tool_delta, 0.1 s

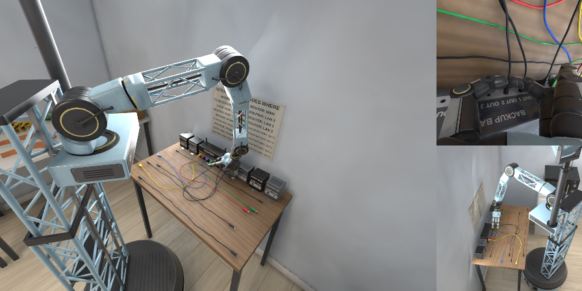R 87 844 961, -22 94 25, -79 -33 52, 0, tips 0 -15 158, 30 108 170, 0 8 160, -30 102 173. Base. Camera 881, 3 55 83, 100 -5 0

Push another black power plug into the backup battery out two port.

R515495480500500500518t500492499i500511491m500512500r500518488 B500500500
